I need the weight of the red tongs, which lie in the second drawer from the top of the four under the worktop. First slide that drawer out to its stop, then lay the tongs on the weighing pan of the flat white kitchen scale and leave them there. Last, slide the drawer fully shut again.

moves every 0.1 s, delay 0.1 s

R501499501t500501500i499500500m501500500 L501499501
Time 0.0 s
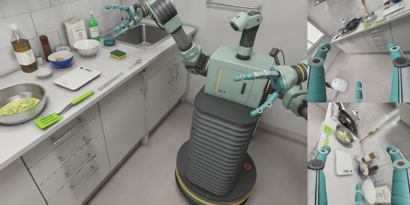C537 R448584530412527461454469583142t500418647i571541647m429541647e509557485 L576599400406532491493508599142t500582647i571459647m429459647e653631364

R500501497503499500500t500509500i492496500m508496500
R498504491508498500500t500512500i490494500m510494500
R495510482515496500500t500511500i491494500m509494500
R492515474521494499500t500508499i491495499m509495499
R489521466527492499500t500506500i491495500m509495500
R487524460531491500500t500505500i491495500m509495500
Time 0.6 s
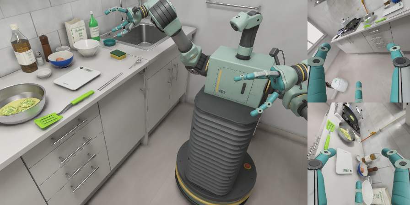C537 R447587525413532462451458577120t500432647i559534647m441534647e508559480 L576599400406533491493508599142t500582647i571459647m429459647e653631364

R487527457534489500500t500506500i490494500m510494500
R487528456535488501500t500507500i490494500m510494500
R487529456535486501500t500508500i490494500m510494500
R487530456534485502500t500508500i490494500m510494500
R488531457534485502500t500508500i490494500m510494500
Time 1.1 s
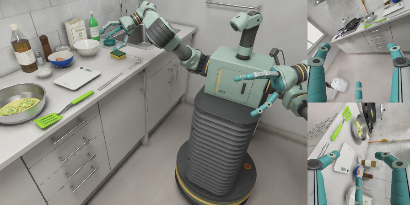C537 R442598509419548468442431543090t500442647i544525647m456525647e506574461 L576599400406533491493508599142t500582647i571459647m429459647e653631364

R488531457533484503500t500508500i490494500m510494500e506550457
R489531457533483503500t500508500i489494500m511494500
R489531458533482503500t500511500i489494500m511494500
R490532458532481503500t500512500i489494500m511494500
R490533459532480502500t500512500i495497500m505497500
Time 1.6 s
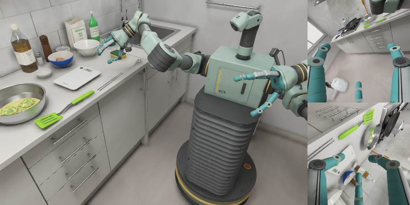C537 R437611492423559475440420495058t500455647i529517647m471517647e508593444 L576599400406533491493508599142t500582647i571459647m429459647e653631364

R491533460531479502500t500512500i496497500m504497500
R491533461531479502500t500509500i499499500m501499500
R492532461530478502500t500508497i488493495m512493495
R492533462530478502500t500504500i499500500m501500500
R493533463529477501500t500506498i493496497m507496497
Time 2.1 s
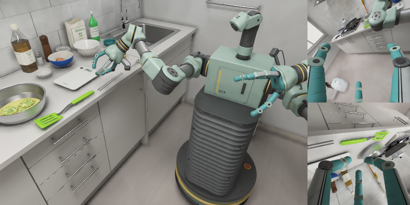C537 R433624475428566482451431446034t500472646i521512646m479512646e512612434 L576599400406533491493508599142t500582647i571459647m429459647e653631364

R493534464529477501500t500512496i487493494m513493494
R494534464529476500500t500501500i501500500m499500500
R494534465529476500500t500496502i508504503m492504503e516537491
R495534466529476500500
R495535467529476499500
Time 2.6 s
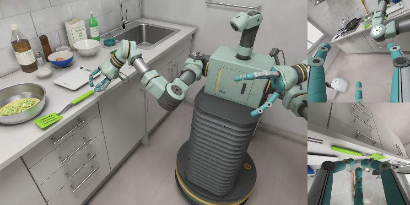C537 R430639460433573488477464410027t500476646i518510645m482510645e519630429 L576599400406533491493508599142t500582647i571459647m429459647e653631364

R495536468528476499500
R495536469528476498500
R496538471528476498500
R496539472529476498500
R496540474529476499500
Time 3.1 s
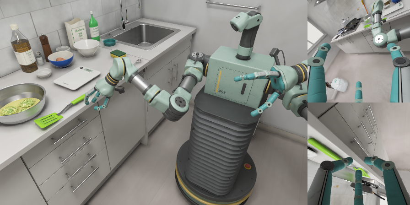C537 R428653448437577495505498400034t500475646i522512646m478512646e522640428 L576599400406533491493508599142t500582647i571459647m429459647e653631364

R495541475529476499500
R495543477529476499500
R495545478529477499500
R495548480529477499500
R494550481529477500500
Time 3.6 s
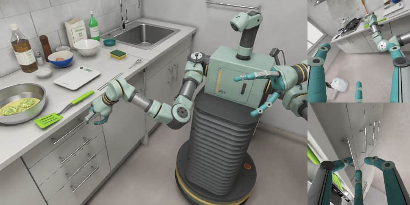C537 R426669438438578506536536414034t500475646i522512646m478512646e525654429 L576599400406533491493508599142t500582647i571459647m429459647e653631364

R490554484528478500500
R486558487528479501500
R481558491524482501500
R478554496519486501500
R478545500513490501500
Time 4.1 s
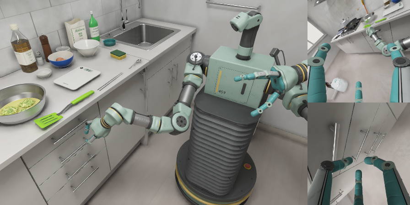C537 R421691432435574518557563448034t500475646i522512646m478512646e525669435 L576599400406532491493508599142t500582647i571459647m429459647e653631364

R480535502509494500500
R485523502505496500500
hold
hold
hold
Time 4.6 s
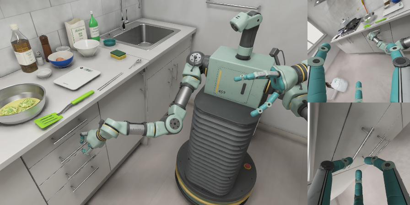C537 R414705432433571521561569462034t500475646i522512646m478512646e519675441 L576599400406533491493508599142t500582647i571459647m429459647e653631364

hold
R500499501
hold
R499501502
R493507503
R485515506
R478522508
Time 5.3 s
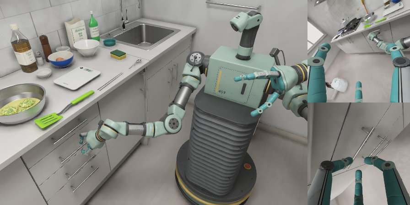C537 R413706432433571521561569462034t500475646i522512646m478512646e518676442 L576599400406532491493508599142t500582647i571459647m429459647e653631364

R473526510
R473527509
R475525509
R479521507
R484517506
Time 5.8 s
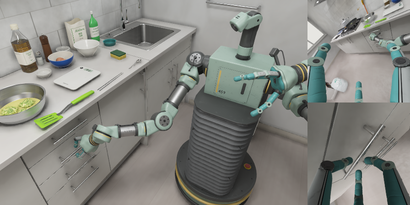C537 R402717436433571521561570462034t500475646i522512646m478512646e508676449 L576599400406533491493508599142t500582647i571459647m429459647e653631364

R489510504e482499514
Re486504516
Re488508517
Re489509519
Re488509519
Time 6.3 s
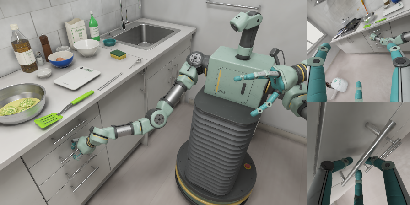C537 R399720437433571521561569462034t500475646i522512646m478512646e502677455 L576599400406533491493508599142t500582647i571459647m429459647e653631364

Re487507520
Re487506520
Re486504520
Re486502519
Re485500519
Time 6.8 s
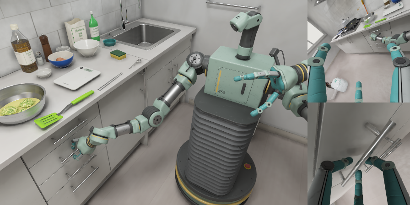C537 R399720437433571521561570462034t500475646i522512646m478512646e498681463 L576599400406533491493508599142t500582647i571459647m429459647e653631364

Re485498518
Re484496517
Re484494516
Re485493516
R501499501t500504500i496498500m504498500e486492513
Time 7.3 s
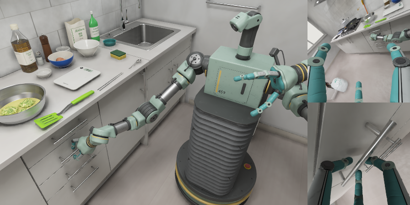C537 R399720437433571521561570462034t500475646i522512646m478512646e492681470 L576599400406533491493508599142t500582647i571459647m429459647e653631364

R499501502e490492507
R498502502500500500500t500504500i496498500m504498500e494493502
R497502502t500504500i496498500m504498500
R498501502t500504500i496498500m504498500
Rt500504500i496498500m504498500
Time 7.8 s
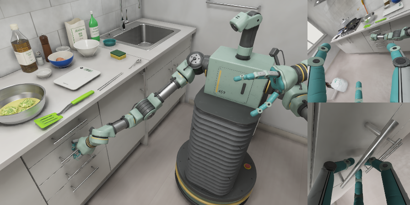C537 R398722437433571521561570462023t500480646i517509647m483510647e488679474 L576599400406533491493508599142t500582647i571459647m429459647e653631364

Rt500504500i496498500m504498500
R503499500t500504500i496498500m504498500
R505498498t500504500i496498500m504498500
R508499496t500504500i496497500m504497500
R511498495t500504500i495497500m505497500
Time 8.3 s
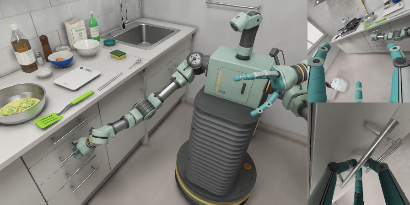C537 R398722437433571521561570462010t500487646i511507647m489507647e488679474 L576599400406533491493508599142t500582647i571459647m429459647e653631364

R514498493t500499500i495497500m505497500
R518498491t500501499i495497500m505497500
R525498486t500506498i498499499m502499499
R533498481t500518493i488494492m512494492
R545498473t500532484i477487481m523487481
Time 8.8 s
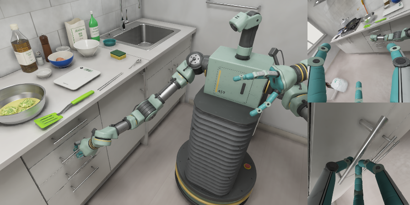C537 R402722435433571522561570462010t500475651i507503647m493503647e490681474 L576599400406533491494508599142t500582647i571459647m429459647e653631364

R557499465t500543473i468483468m532483468e521515488 L503499500
R567500459e525515484
R568499459t500529480i469487471m531486471e526512481
R566498461499500499500e527510478
R568498459t500497501i499504503m501504503e528507475 L500498501
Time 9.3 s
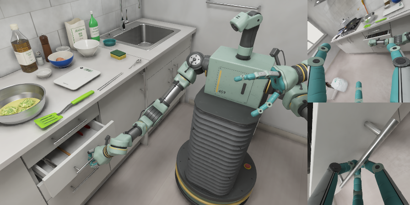C537 R423722421432571521561570463000t500490646i505498643m496498643e497687470 L577599400406533491493508599142t500582647i571459647m429459647e653631364

R570498458499500498500t500508496i490499495m510499495e529504473
R571498458499500498500t500520488i477491483m523491483
R571498457498500497500t500531479i467485468m533485468
R572498457498500497500i468486470 L501499501
R571498458498500497500m532485470e535493466
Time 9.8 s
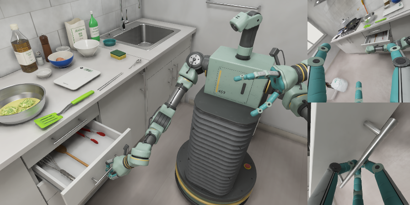C537 R449722405434573520563567461000t500490646i505499644m496499644e508689461 L576599400406533491493508599142t500582647i571459647m429459647e653631364

R571499458499500497500t500497501i501505502m498504502e536490466
R570499458499500497500t500503498i494501498m505501498e537486465
R569498459499500497500t500515491i481493487m519493487e540484464
R566498461t500528482i469486473m531485473e540481466
R563498463498500498500t500529480i467485469m533484469e538479468
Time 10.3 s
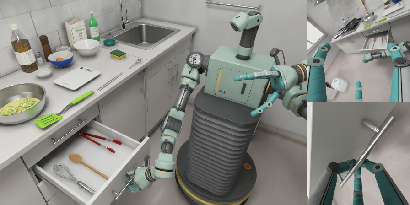C537 R475722389437576519565564460000t500488646i505499645m495499645e521686449 L576599400406533491493508599142t500582647i571459647m429459647e653631364

R548498473e528482476
hold
R513498494500500499500t500526482
Ri468485470
hold
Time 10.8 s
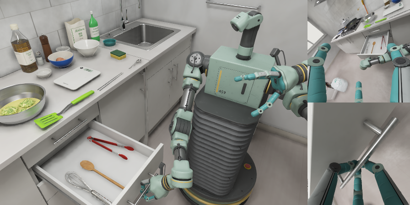C537 R489722380438576518566563459000t500490645i505499644m495499644e531681440 L577599399406532491493508599142t500582647i571459647m429459647e653631364

hold
hold
R500498502
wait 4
R506498498
R512498494
R518498491
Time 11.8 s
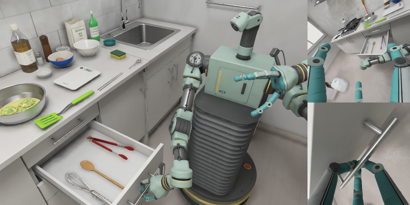C537 R489722380439577518566563459000t500490645i505499644m495499644e531681440 L577599400406532491493508599142t500582647i571459647m429459647e653631364

R521497489
R520497490
R516497493
R511497496
hold
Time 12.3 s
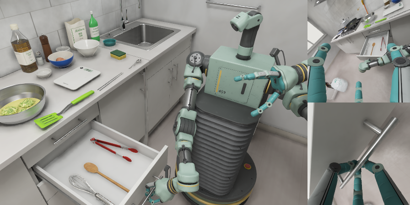C537 R495722377439577518566563459000t500490645i505499644m495499644e536677437 L577599400406532491493508599142t500582647i571459647m429459647e653631364

hold
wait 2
R504498500t500524484i472487474m528487474 L500499501
Rt500512493i486496489m514496489
R504497500t500496499i506507500m494507500
R504496500t500491501i513511502m487511502
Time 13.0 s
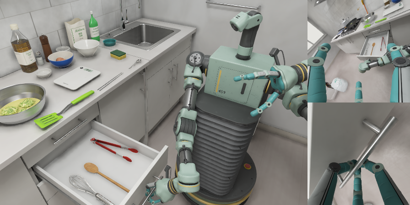C537 R495722377439577518566562459000t500488646i506499644m495499644e536677436 L576599400406533491493508599142t500582647i571459647m429459647e653631364

R504495501t500490501i512510503m488510503
R503493501t500493501i509507503 L500498502
R502493502
R503493502t500501500
R504490502i500501500 L499499502
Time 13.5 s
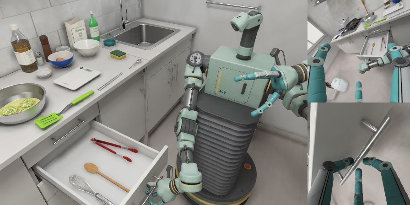C537 R497721376439577518566563459026t500477647i518510647m483510646e537677436 L577599400406532491493508599142t500582647i571459647m429459647e653631364

R507487500 L500499501
R511483499
R514479498500500501500t500501500
R510472498498497505500e497497499
R503465500496494509500 L500499502
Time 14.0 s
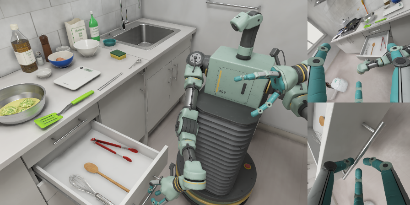C537 R500715375438577518566563459025t500479647i518510647m483510646e538676435 L577599399406532491493508599142t500582647i571459647m429459647e653631364

R495456503495491512500
R490449507496488513500e492517513
R484447513498488511500e503520512
R478449521501490508500e514521511
R469457532505493504500e516519509
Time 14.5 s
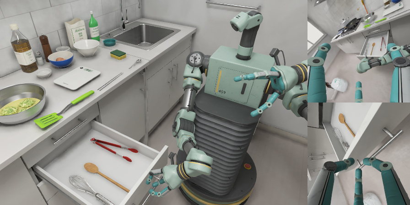C537 R497698376426567505562570464025t500479647i518510647m483510646e534680439 L576599400406532491493508599142t500582647i571459647m429459647e653631364

R462465541509495500500
R455476550513497496500
R451483556515498493500
R450492561516498492500
R450497564517498491500
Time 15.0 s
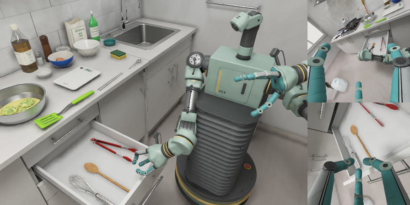C537 R482686392428569508566572478025t500479647i518510647m483510646e539687442 L577599400406532491493508599142t500582647i571459647m429459647e653631364

R451503566517498490500
R451507566518498490500
R451512565517498490500
R451517562516497491500
R453523556514497491500e466511523
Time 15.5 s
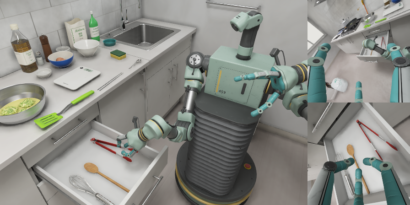C537 R463689418437575523576565496025t500479647i518510647m483510646e536689445 L577599400406532491493508599142t500582647i571459647m429459647e653631364

R456527548512498492500
R462530538509499494500
R469531529507499495500
R477528521
R484524515503500498500
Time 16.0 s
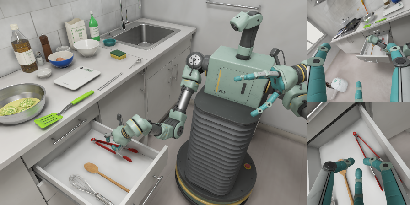C537 R447700435444576532582557507025t500479647i518510647m483510646e524694455 L576599400406532491493508599142t500582647i571459647m429459647e653631364

R491516509
hold
hold
hold
hold
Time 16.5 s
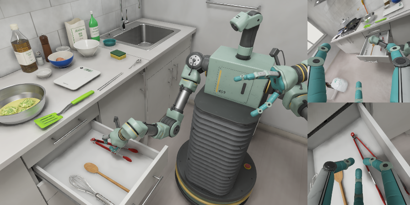C537 R444706437445576534582556508025t500479647i518510647m483510646e520696460 L576599400406533491493508599142t500582647i571459647m429459647e653631364

hold
hold
R500497501
hold
hold
hold
R501498501
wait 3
R498507504
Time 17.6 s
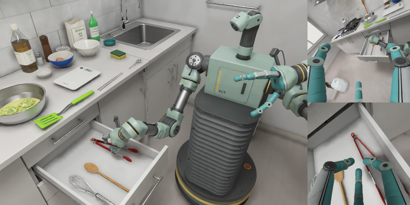C537 R444705438445576534582556508025t500479647i518510647m483510646e520696460 L576599400406533491493508599142t500582647i571459647m429459647e653631364

R495515506
R494522508500499500500
R494525507
R496525506
R497522504
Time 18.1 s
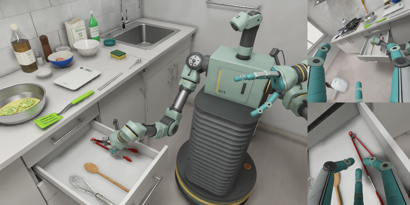C537 R442712439445576534582556508025t500479647i518510647m483510646e518698464 L576599400406533491493508599142t500582647i571459647m429459647e653631364

R498518503
R498514502t500504500i497498500m503498500
R499509501t500505500i496497500m504498500
R501506501t500505500i496497500m504498500
R501503502t500505500i496497500m504498500
